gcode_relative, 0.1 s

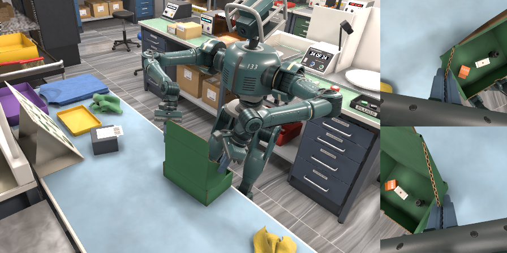R 557 -46 1000, 45 33 -83, 62 -79 1, 2. L 584 238 1034, 26 -24 -93, -70 -72 -1, 2. Base. Camera 1260 632 1726, -65 -52 -56, -64 76 4

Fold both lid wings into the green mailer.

T1 G91 G1 X-3.2 Y4.9 Z-0.7 A0.3 B-0.5 C-5.4 S0.0
T2 G91 G1 X-3.7 Y-3.3 Z-0.2 A-0.2 B-0.5 C5.5 S1.5
